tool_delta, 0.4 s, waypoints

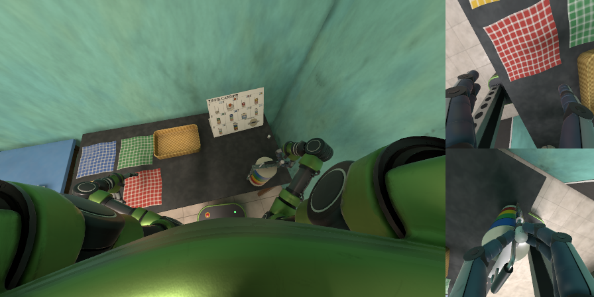R 315 737 279, -2 100 -6, 66 -4 -75, 12, tips 0 -15 144, 12 12 146, -12 15 146. L -496 798 154, 0 100 0, 24 0 97, 126, tips 0 75 145, 12 -74 147, -12 -74 147. Base. Camera 1027, 0 90 43, 100 0 0

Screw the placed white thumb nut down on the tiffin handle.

R500500500500500500488t500508498i500492497m500493498 L500500500 B500500500
